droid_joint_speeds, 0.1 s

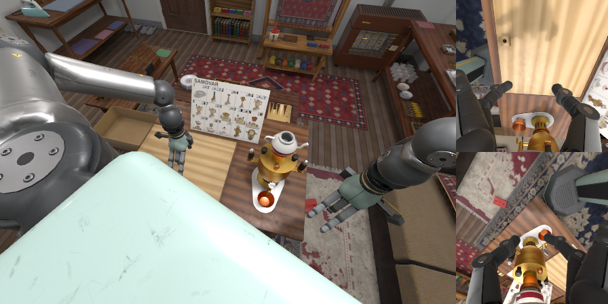R joints 106 33 -115 122 -69 3 18, 423 -139 342, -1 0 -100, -94 35 1, 40, tips 0 -30 145, 23 103 129, 0 28 147, -23 102 129. L joints 91 82 -125 119 -59 -15 -39, 334 420 208, 0 -1 -100, 94 33 0, 67, tips 0 44 145, 23 -103 129, 0 -41 147, -23 -102 129. Torso joints 904. Base. Head 35 58. Camera 107 38 875, 43 30 -85, 57 -82 0

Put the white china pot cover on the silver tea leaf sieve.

[0.00, 0.00, 0.00, 0.00, 0.00, 0.00, 0.00, 0.68, 0.000, 0.000, 0.000, 0.000, 0.000, 0.000, 0.000, 0.000, 0.000, 0.000, 0.000, 0.000, -0.31, 0.41, -0.13, -0.44, 0.51, 0.11, -0.89, 0.47, 0.000, 0.000, 0.000, 0.000, 0.000, 0.000, 0.000, 0.000, 0.000, 0.000, 0.000, 0.000, 0.000, 0.000, 0.000, 0.00, 0.00, 0.00]
